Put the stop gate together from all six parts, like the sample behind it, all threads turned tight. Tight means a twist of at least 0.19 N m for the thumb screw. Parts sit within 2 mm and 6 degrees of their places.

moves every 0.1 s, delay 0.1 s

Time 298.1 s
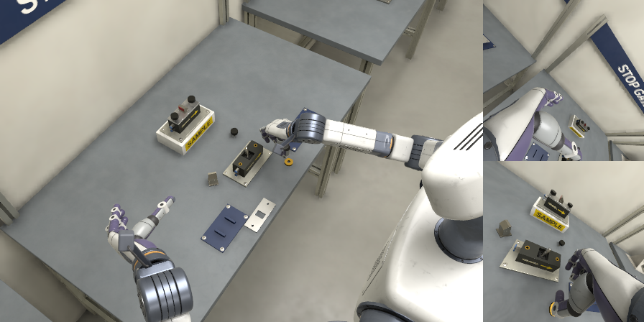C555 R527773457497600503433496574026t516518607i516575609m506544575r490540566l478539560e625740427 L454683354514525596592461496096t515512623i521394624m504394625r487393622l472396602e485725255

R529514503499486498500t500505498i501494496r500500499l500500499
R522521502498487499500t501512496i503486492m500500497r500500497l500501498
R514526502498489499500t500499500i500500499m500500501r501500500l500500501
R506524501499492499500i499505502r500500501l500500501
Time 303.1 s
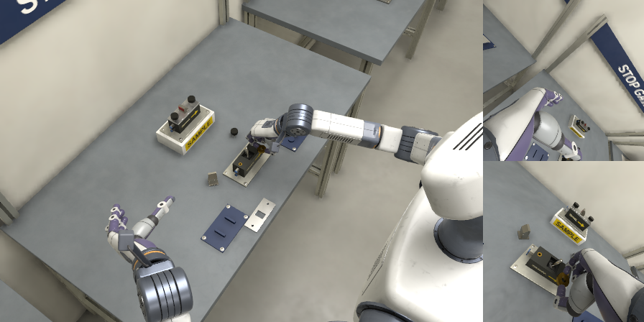C555 R513775457500600500416500554013t517526606i518564608m506544564r490541558l479541552e618736432 L454683354514525596592461496096t515512623i521394624m504394625r487393622l472396602e485725255

R479506499r500501499
R490506500
hold
hold
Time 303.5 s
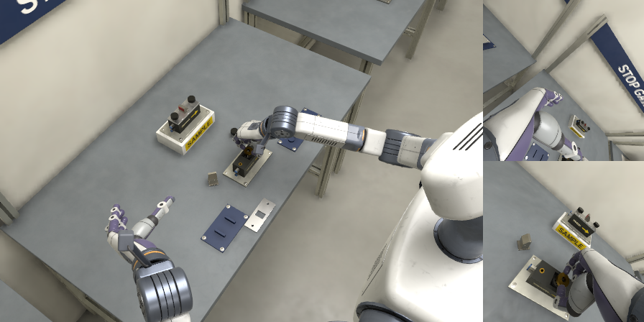C555 R505777457500600500416500554013t517526606i518564608m506545563r490542557l478541552e608738430 L454683354514525596592461496096t515512623i521394624m504394625r487393622l472396602e485725255

hold
hold
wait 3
R500501500500500501500
R499502500
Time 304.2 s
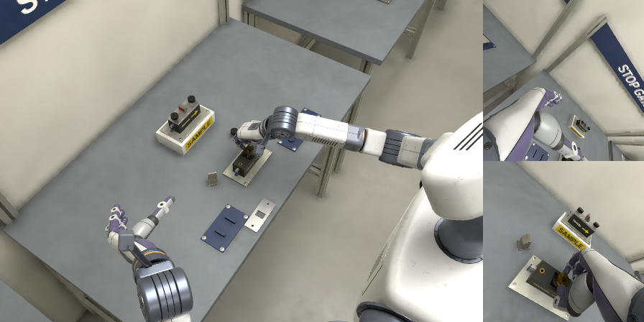C555 R505777457500600500416500554013t517526606i518564608m506545563r490542557l478541552e608738430 L454683354514525596592461496096t515512623i521394624m504394625r487393622l472396602e485725255

R499503500
R500503500
R500503500
R500504500
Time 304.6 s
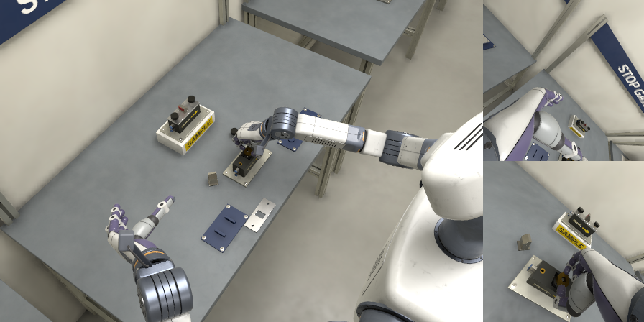C555 R505778457499600500416499554013t517526606i518564608m506545563r490542557l478541552e608738430 L454683354514525596592461496096t515512623i521394624m504394625r487393622l472396602e485725255

R500505499
R500505500
R500504500
R500504500
